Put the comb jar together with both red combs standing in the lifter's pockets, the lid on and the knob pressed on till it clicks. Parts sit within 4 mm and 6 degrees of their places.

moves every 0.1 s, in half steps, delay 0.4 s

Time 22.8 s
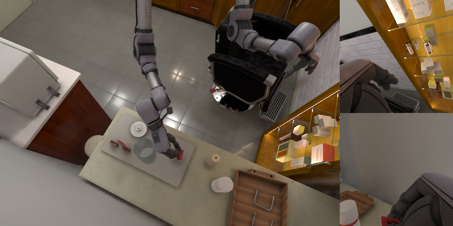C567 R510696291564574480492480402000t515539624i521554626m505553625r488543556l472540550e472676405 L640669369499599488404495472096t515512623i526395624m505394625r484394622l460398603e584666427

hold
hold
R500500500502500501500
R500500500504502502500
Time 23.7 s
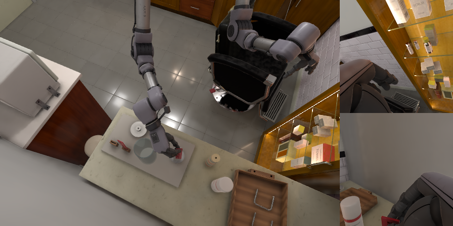C567 R509696292564575483497480402000t515539624i521554626m505553625r488543556l472540550e469676405 L640669369499599488404495472096t515512623i526395624m505394625r484394622l460398603e584666427

R500500500505500502500
R500500500
hold
hold
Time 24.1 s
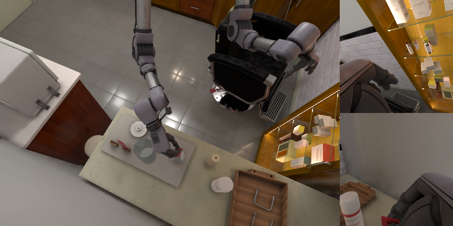C567 R509697292561578487496487401000t515539624i521554626m505553625r488543556l472540550e471675403 L640669369499599488404495472096t515512623i526395624m505394625r484394622l460398603e584666427

hold
hold
R502500501
hold
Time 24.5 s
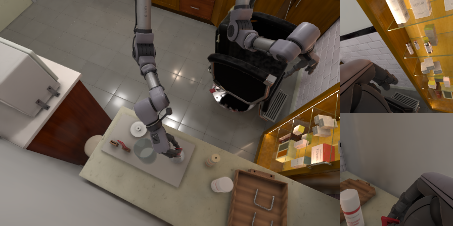C567 R509697292560579490496490401000t515539624i521554626m505553625r488543556l472540550e471674402 L640669369499599488404495472096t515512623i526395624m505394625r484394622l460398603e584666427

Rt501510497i499493497
hold
hold
R500500500496500498500
R500502500493500497500
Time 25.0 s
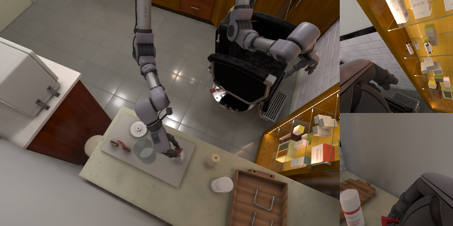C567 R509697292560579490496490401000t515539624i521554626m505553625r488543556l472540550e472674402 L640669369499599488404495472096t515512623i526395624m505394625r484394622l460398603e584666427

hold
R500502500
R499502497
R500506500
